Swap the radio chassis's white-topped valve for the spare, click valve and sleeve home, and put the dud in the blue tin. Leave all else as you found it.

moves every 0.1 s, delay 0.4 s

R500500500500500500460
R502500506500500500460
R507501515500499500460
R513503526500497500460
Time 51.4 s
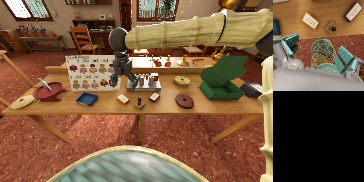C543 R482584356500600500593500462112e597513321

R518505536500494500481
R521506544500492500500
R522507548500490500500
R523508549501488500500
R524509549501488500500
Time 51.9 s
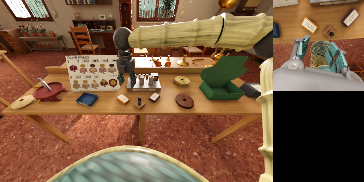C543 R487585367500600500594500467060e599518323

R524511549501488500500
R523513549501488500500
R521515545501490500500
R518517539501493500500
R513517529501496499500
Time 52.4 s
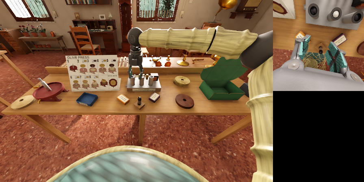C543 R499589391500600499599500485060e601527327

R508516517501498499500
R503511507
hold
R500500500
hold
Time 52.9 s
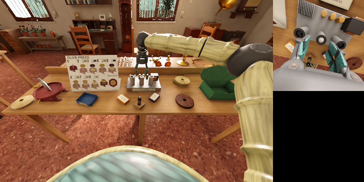C543 R508598411500600499600500499060e599537331

hold
R501506501
R503515503
R503523503
R501526501
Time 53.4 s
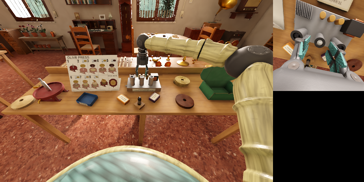C543 R509600412500600500600500500060e599539332

R500525500
R500521500
R500513499
R499505499
hold
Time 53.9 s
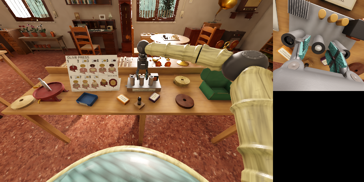C543 R510612413500600500600500500060e600545334

R500500500500500500466
hold
hold
hold
hold
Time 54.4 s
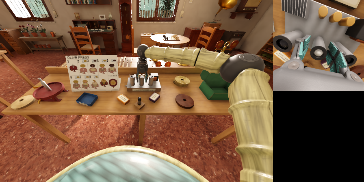C543 R510615413500600500600500500057e600547334

hold
R500496500
R500493500
R500491500
R500489500
R500494499
R500497500
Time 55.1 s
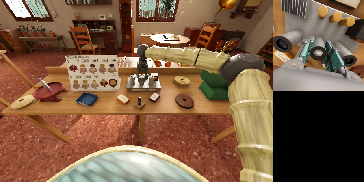C543 R510615413500600500600500500036e600547334

R500491500
R499486499
R500491500
R500497500
R500500500
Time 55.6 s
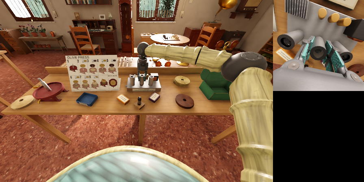C543 R510611413500600500600500500036e600545333

hold
R500498500
R500489500
R500478500
R499467500
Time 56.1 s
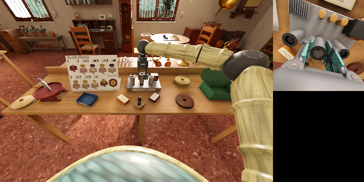C543 R510608413500600500600500500036e600543333

R499462499
R497466496
R492475490
R485491482
R479507474
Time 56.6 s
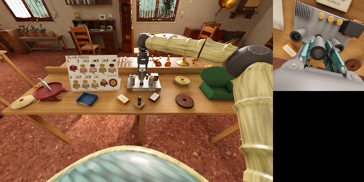C543 R510595413500600500600500500036e599537331

R475523469
R473533467500500501500
R474541469
R477544472
R483544479
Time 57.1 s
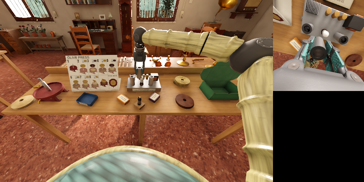C543 R501593402501600500600500500036e598533331

R489542486
R494532493
R498522497
R500510500
R500503500
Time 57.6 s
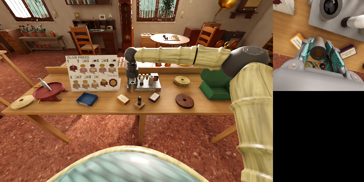C543 R490617389500600501600500500036e597542334

hold
hold
R500503500
R500507500
R500509500
R500508500500500500520
